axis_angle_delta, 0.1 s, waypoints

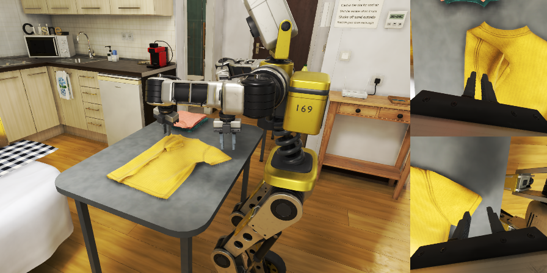R 207 -74 67, -9 1 -100, -97 -21 8, 37. L 513 -80 75, 15 -23 -96, -97 14 -19, 13. Base. Camera -72 853 545, 35 -84 -41, -92 -39 2

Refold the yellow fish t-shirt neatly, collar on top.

right position: 0.1 -0.2 -0.1; rotation: -0.09 -0.12 -0.99 4.7
left position: -0.4 0.3 0.3; rotation: 0.63 0.19 -0.75 1.4
base: 0.0 0.0 0.0
